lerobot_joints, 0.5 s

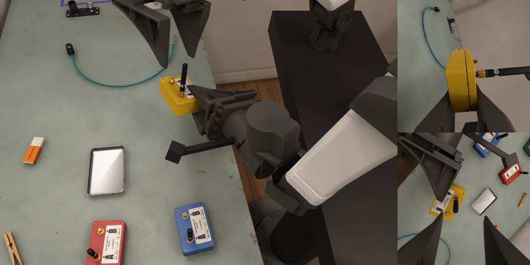R joints 24 22 69 74 79 68, 401 -68 231, 15 27 -95, 65 70 30, 60. L joints 48 30 142 -74 73 -104, 383 -73 129, 42 -90 -14, -13 -21 97, 27. Camera 381 296 559, -2 -56 -83, -100 2 1
{"right_j1.pos": 24.2, "right_j2.pos": 21.6, "right_j3.pos": 69.4, "right_j4.pos": 74.3, "right_j5.pos": 79.4, "right_j6.pos": 68.1, "right_grip.pos": 80, "left_j1.pos": 48.2, "left_j2.pos": 30.2, "left_j3.pos": 142.1, "left_j4.pos": -74.0, "left_j5.pos": 73.2, "left_j6.pos": -104.2, "left_grip.pos": 37}

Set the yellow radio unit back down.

{"right_j1.pos": 21.4, "right_j2.pos": 27.3, "right_j3.pos": 61.4, "right_j4.pos": 79.0, "right_j5.pos": 70.9, "right_j6.pos": 6.7, "right_grip.pos": 96, "left_j1.pos": 48.2, "left_j2.pos": 30.2, "left_j3.pos": 142.1, "left_j4.pos": -74.0, "left_j5.pos": 73.2, "left_j6.pos": -104.2, "left_grip.pos": 23}
